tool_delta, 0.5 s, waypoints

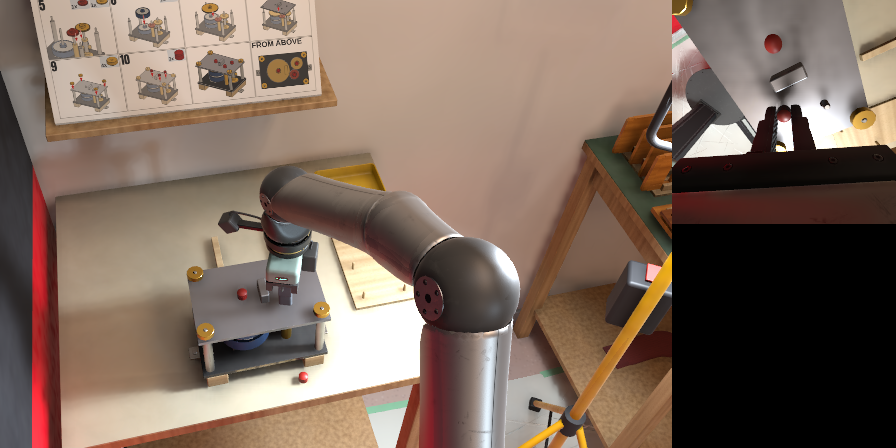R -21 938 690, 0 100 0, 10 0 99, 15. Base. Camera 1100, 5 74 67, 100 -6 0

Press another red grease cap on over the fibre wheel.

R500500509500500500485 B500500500
